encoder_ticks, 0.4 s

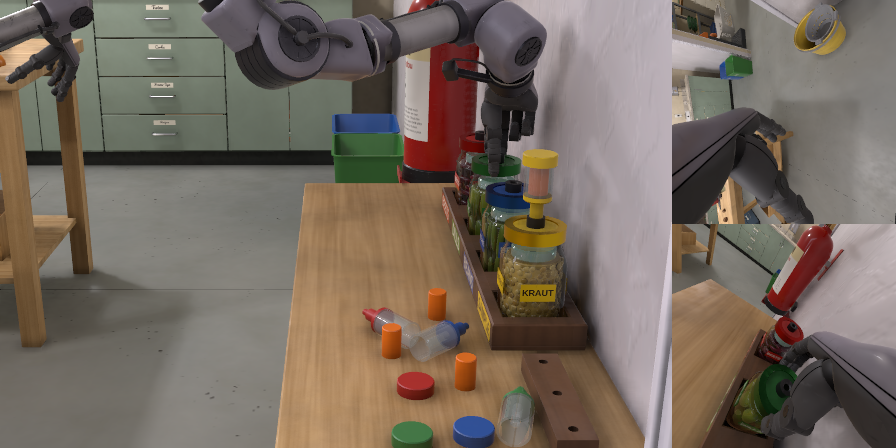R joints 31 21 67 45 -73 -48, 609 -380 139, 0 0 -100, 80 61 0, 69, tips 15 4 124, 24 88 126, 5 89 125, -11 40 66, -27 38 59. L joints -16 15 124 -20 -101 -1, 274 436 180, -48 48 -73, -87 -29 39, 96, tips 15 12 123, 26 -105 124, 5 -106 125, -16 -106 122, -40 -102 103. Torso joints 738. Base. Camera -479 -1228 507, 63 70 -33, 74 -67 0
2403,2286,2806,2556,1218,1507,69,15,4,124,24,88,126,5,89,125,-11,40,66,-27,38,59,1868,2221,3464,1819,895,2036,96,15,12,123,26,-105,124,5,-106,125,-16,-106,122,-40,-102,103,738,0,0,2048

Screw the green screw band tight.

2313,2211,2926,2226,1322,2002,50,19,49,115,23,68,124,5,68,121,-11,40,63,-27,38,56,1868,2221,3464,1819,895,2036,96,15,12,123,26,-105,124,5,-106,125,-16,-106,122,-40,-102,103,738,0,0,2048
